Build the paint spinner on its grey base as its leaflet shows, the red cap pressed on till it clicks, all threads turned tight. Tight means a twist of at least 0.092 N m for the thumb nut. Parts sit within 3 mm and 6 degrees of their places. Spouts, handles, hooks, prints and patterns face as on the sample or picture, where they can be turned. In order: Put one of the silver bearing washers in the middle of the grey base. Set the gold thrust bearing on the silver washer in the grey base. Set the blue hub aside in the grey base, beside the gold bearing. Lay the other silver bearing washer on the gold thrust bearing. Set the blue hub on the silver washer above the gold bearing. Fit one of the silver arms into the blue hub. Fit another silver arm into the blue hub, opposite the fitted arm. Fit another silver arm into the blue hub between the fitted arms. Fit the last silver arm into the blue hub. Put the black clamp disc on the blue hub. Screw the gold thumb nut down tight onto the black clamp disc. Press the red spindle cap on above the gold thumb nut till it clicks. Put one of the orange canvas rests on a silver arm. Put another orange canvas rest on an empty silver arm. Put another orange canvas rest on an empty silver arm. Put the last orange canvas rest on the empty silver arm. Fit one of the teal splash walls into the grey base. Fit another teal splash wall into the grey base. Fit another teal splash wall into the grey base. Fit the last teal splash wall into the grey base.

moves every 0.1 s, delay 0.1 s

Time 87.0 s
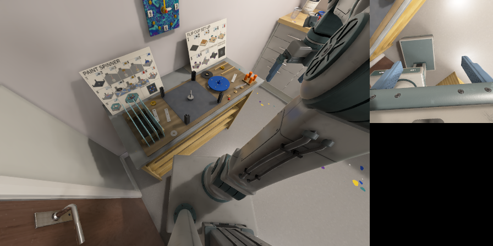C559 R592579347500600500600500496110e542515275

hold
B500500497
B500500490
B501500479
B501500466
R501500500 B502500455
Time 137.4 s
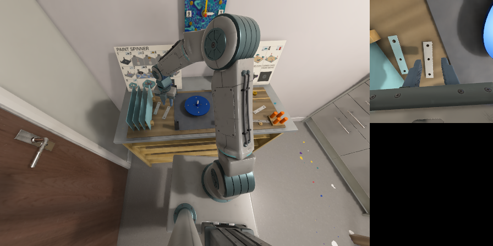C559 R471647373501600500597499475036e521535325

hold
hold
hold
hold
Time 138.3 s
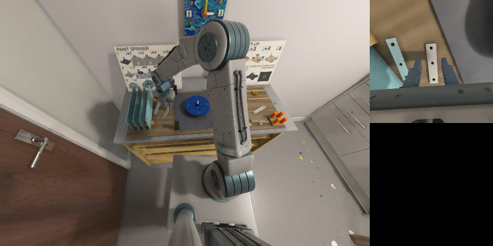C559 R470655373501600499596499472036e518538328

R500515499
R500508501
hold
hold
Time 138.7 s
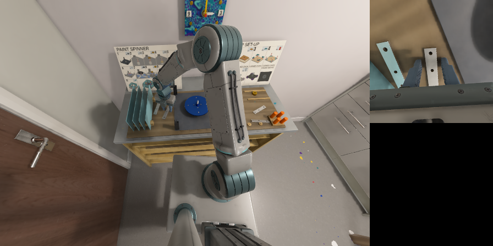C559 R470661373501600500596499472036e516541330

hold
R500500500500500500477
hold
hold
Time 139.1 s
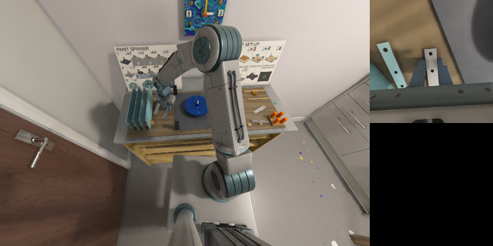C559 R470661373500600500596500472019e516541330

hold
R501496500
R502488499500500500492
R510478498500498500500
R524471496500495500500
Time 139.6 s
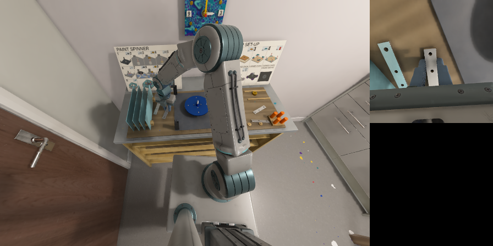C559 R470659373501600500596500472019e517540329

R537470494500492500500
R545471491500490500500e535477476
R549476490499489500500
R552482490499489500500
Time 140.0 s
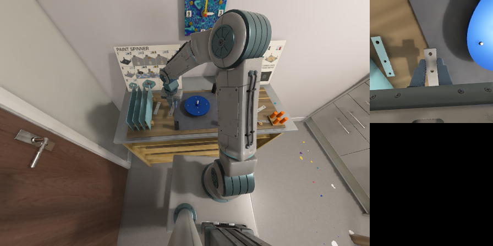C559 R482648371500600501598500481019e527532321

R553489490500488500500
R553494490500488500500
R549498491500489499500
R542501493500491499500
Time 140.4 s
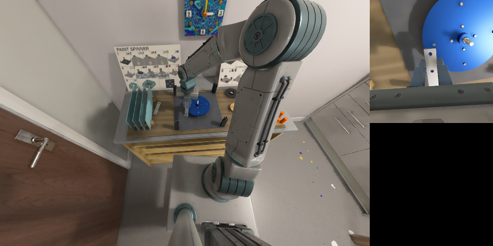C559 R503642367500600501600500498019e539525311

R531503494500493499500
R520505495500495500500
R511504498
R505502499
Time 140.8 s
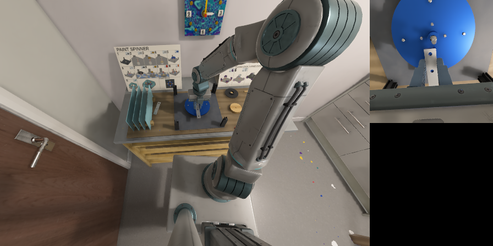C559 R517643365500600501600500508019e544523307

hold
hold
R500500501
R500501501
